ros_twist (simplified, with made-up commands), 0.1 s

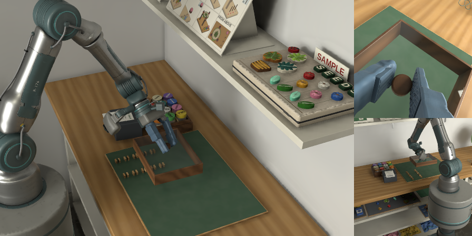R 386 -337 163, -20 -68 -71, -96 29 -1, 25. Base. Camera -811 -1006 1201, 74 39 -56, 47 -88 1

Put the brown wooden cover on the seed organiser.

twist: {linear: {x: 0.204, y: 0.120, z: 0.000}, angular: {x: 0.01, y: 0.03, z: -0.02}}
gripper: {position: 0.000}
cmd_vel: {linear: {x: 0.000, y: 0.000}, angular: {z: 0.00}}
